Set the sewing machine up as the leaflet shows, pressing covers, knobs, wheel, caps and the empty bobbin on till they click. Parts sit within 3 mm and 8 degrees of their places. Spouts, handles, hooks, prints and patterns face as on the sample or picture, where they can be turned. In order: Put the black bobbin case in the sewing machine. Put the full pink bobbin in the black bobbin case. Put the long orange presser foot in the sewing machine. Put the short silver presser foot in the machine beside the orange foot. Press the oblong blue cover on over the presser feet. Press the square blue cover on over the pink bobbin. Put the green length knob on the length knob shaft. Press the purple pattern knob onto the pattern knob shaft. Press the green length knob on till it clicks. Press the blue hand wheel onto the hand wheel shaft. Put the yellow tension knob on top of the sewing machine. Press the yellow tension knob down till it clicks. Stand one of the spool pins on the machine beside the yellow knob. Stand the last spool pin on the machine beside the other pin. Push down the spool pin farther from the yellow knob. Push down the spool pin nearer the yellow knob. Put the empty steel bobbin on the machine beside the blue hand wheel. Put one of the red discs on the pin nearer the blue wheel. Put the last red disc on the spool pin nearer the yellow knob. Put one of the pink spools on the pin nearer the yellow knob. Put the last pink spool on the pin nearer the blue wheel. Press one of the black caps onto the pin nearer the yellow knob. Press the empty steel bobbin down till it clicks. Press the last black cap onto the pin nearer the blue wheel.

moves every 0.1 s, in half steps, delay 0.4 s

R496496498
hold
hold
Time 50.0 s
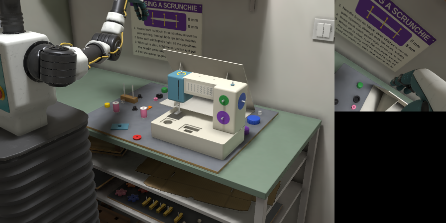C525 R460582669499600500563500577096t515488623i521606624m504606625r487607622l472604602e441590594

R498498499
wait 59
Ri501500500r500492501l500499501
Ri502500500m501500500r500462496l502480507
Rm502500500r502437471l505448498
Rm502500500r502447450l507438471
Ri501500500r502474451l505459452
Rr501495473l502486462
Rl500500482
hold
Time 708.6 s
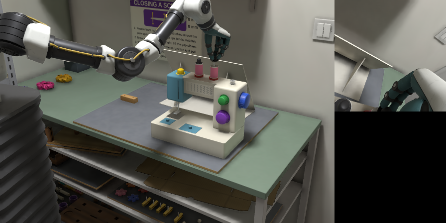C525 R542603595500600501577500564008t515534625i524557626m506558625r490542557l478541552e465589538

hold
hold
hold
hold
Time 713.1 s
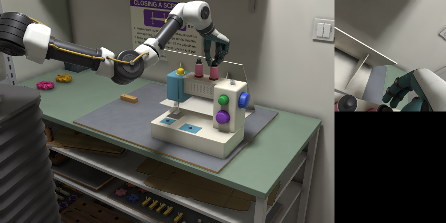C525 R541607596499600499577501564024t515527625i524566626m507566625r490540563l478539558e464591537

hold
hold
hold
hold
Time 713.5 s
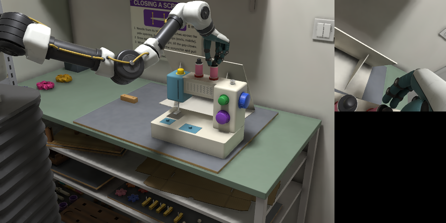C525 R541607596500600499577501564023t515527625i524565626m506566625r490540565l479539559e464591537

hold
hold
hold
hold
hold
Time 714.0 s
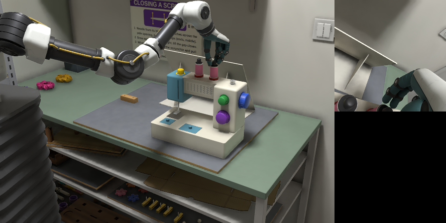C525 R541607596500600499577501564023t515527625i524565626m506566625r490540566l479539560e464591537

hold
hold
hold
hold
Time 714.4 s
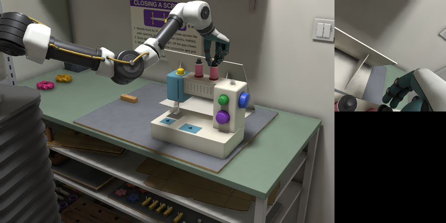C525 R541607596500600499577501564023t515527625i524565626m506566625r490540566l479539560e464591537

hold
hold
hold
hold
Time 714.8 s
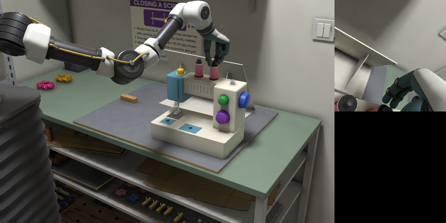C525 R541607596500600499577501564023t515527625i524565626m506566625r490540566l479539560e464591537

hold
R496492498
R496478498
R493460497
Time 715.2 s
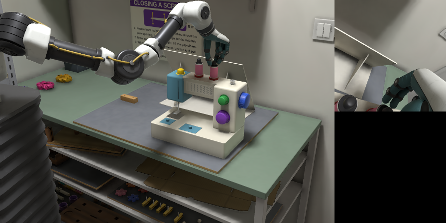C525 R541607596500600499577501564023t515527625i524565626m506566625r490540566l479539560e464591537

R481444493500502500500
R468434487500506500500
R449424481500510500500
R435418474500512500500
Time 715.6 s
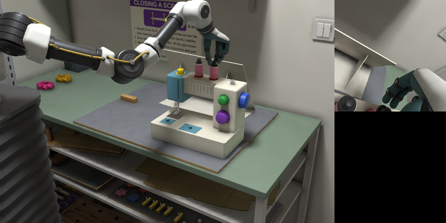C525 R541606596500600499577501564023t515527625i524565626m506566625r490540566l479539560e464591537

R427416472500512500500
R428422471500512500500
R439436476500510500500
R453454482500508500500
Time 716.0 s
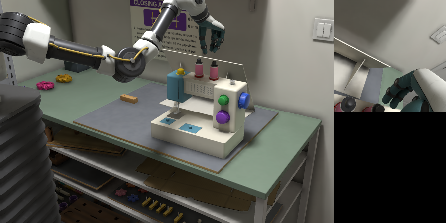C525 R535594594500600500579501561023t515527625i524565626m506566625r490540566l479539560e465589536

R474474490
R486488496500502500500
hold
hold
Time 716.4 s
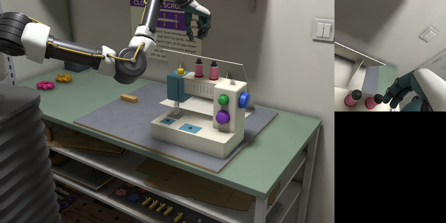C525 R523580589501600500584500555023t515527625i524565626m506566625r490540566l479539560e467588530

hold
hold
hold
R497496501
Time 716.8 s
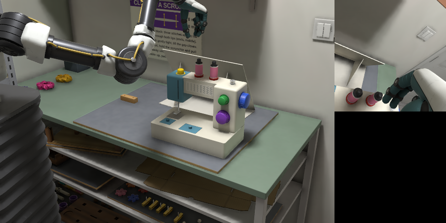C525 R521579588501600500585499553023t515527625i524565626m506566625r490540566l479539560e467587529

hold
R497496501
hold
hold
hold
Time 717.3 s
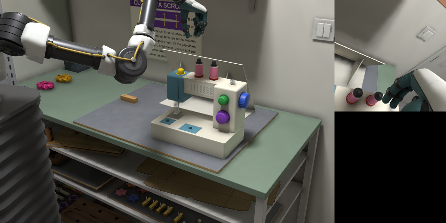C525 R521579588501600500585500553023t515527625i524565626m506566625r490540566l479539560e467587529

hold
hold
hold
hold
hold
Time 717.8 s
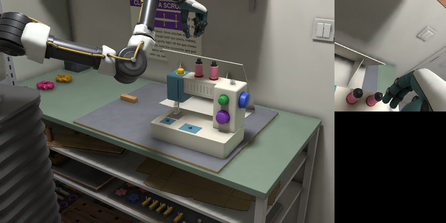C525 R521579588501600500585500553023t515527625i524565626m506566625r490540566l479539560e467587530

hold
hold
hold
hold
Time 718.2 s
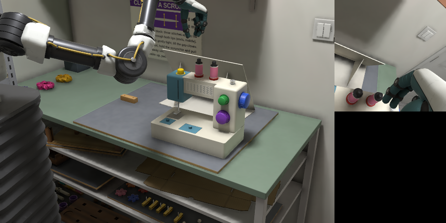C525 R521579588501600500585500553023t515527625i524565626m506566625r490540566l479539560e467587530

hold
hold
hold
hold
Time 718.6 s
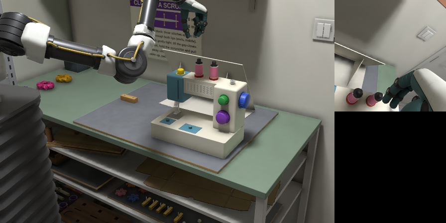C525 R521579588501600500585500553023t515527625i524565626m506566625r490540566l479539560e467587530

hold
hold
hold
hold
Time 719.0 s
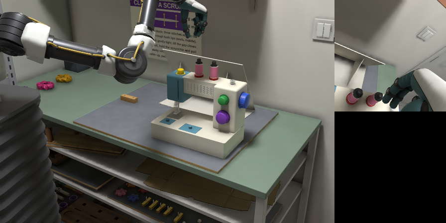C525 R521579588501600500585500553023t515527625i524565626m506566625r490540566l479539560e467587530

hold
hold
hold
hold
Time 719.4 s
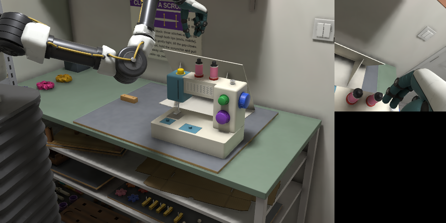C525 R521579588501600500585500553023t515527625i524565626m506566625r490540566l479539560e467587530

hold
hold
hold
hold
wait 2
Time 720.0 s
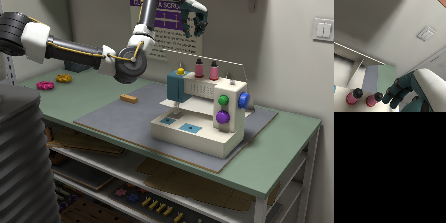C525 R521579588501600500585500553023t515527625i524565626m506566625r490540566l479539560e467587530

hold
hold
hold
hold
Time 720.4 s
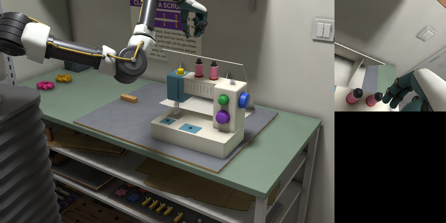C525 R521579588501600500585500553023t515527625i524565626m506566625r490540566l479539560e467587530

hold
hold
hold
hold
hold
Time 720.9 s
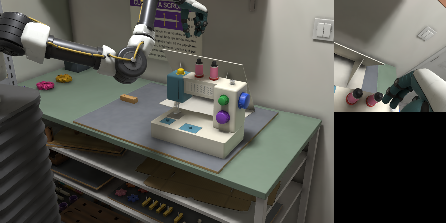C525 R521579588501600500585500553023t515527625i524565626m506566625r490540566l479539560e467587530

hold
hold
hold
hold
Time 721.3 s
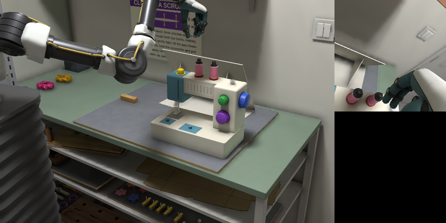C525 R521579588501600500585500553023t515527625i524565626m506566625r490540566l479539560e467587530

hold
hold
hold
hold
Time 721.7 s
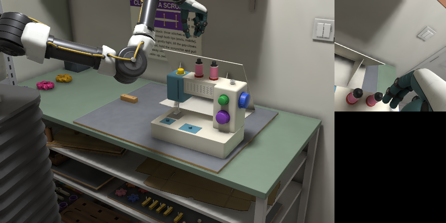C525 R521579588501600500585500553023t515527625i524565626m506566625r490540566l479539560e467587530

hold
hold
hold
hold
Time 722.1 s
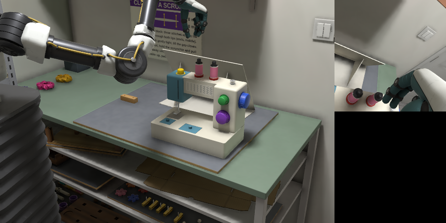C525 R521579588501600500585500553023t515527625i524565626m506566625r490540566l479539560e467587530

hold
hold
hold
hold
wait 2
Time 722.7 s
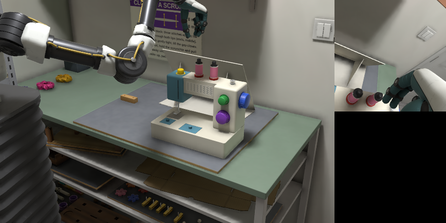C525 R521579588501600500585500553023t515527625i524565626m506566625r490540566l479539560e467587530

hold
hold
hold
hold
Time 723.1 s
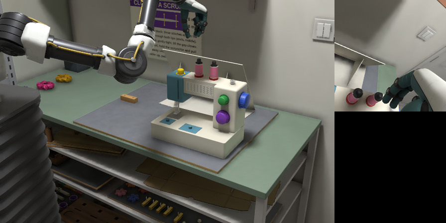C525 R521579588501600500585500553023t515527625i524565626m506566625r490540566l479539560e467587530

done
